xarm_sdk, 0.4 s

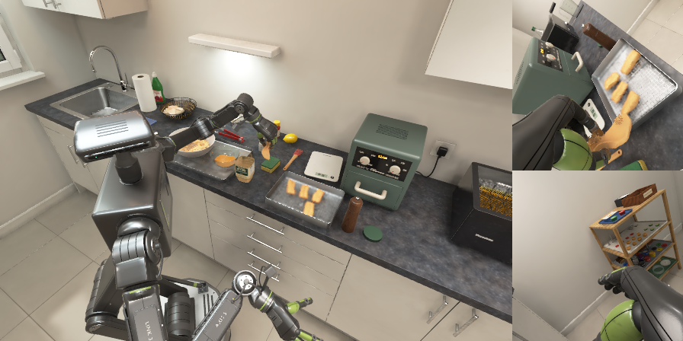R 488 -420 110, 90 -4 -43, -4 -100 0, 96, tips 15 -12 123, 21 106 124, 4 106 126, -13 107 121, -27 101 104. L 519 279 227, 14 29 -95, -77 63 8, 7, tips 15 -31 125, 15 -63 126, 7 -44 73, -10 -41 65, -21 -39 59. Base. Camera 255 -701 911, 16 76 -63, 98 -21 1
right.set_servo_cartesian([487.5, -419.9, 109.7, -179.8, -64.6, -2.7])
right.set_gripper_position(850)
right.move_thumb(15.3, -12.4, 123.0)
right.move_index(20.9, 106.2, 124.0)
right.move_middle(3.9, 106.3, 125.5)
right.move_ring(-12.6, 106.7, 121.5)
right.move_little(-27.3, 101.2, 103.9)
left.set_servo_cartesian([519.2, 279.2, 226.6, 175.4, 18.0, -130.8])
left.set_gripper_position(60)
left.move_thumb(14.5, -31.3, 124.6)
left.move_index(15.2, -62.7, 126.1)
left.move_middle(6.6, -43.6, 72.6)
left.move_ring(-9.6, -40.9, 64.7)
left.move_little(-21.3, -39.1, 58.5)
base.move(0.0, 0.0, 0.0)

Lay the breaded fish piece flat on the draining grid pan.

right.set_servo_cartesian([487.6, -420.4, 109.4, -179.8, -64.6, -2.7])
right.move_thumb(15.1, -13.0, 123.2)
right.move_index(20.9, 106.4, 124.1)
right.move_middle(3.8, 106.5, 125.5)
right.move_ring(-12.5, 105.8, 121.5)
right.move_little(-28.2, 104.3, 102.0)
left.set_servo_cartesian([559.9, 176.2, 226.9, 175.0, 17.9, -124.7])
left.set_gripper_position(0)
left.move_thumb(15.0, -35.1, 123.7)
left.move_index(16.2, -57.9, 125.0)
left.move_middle(6.6, -43.7, 72.0)
left.move_ring(-9.6, -40.8, 64.8)
left.move_little(-20.9, -38.9, 57.8)
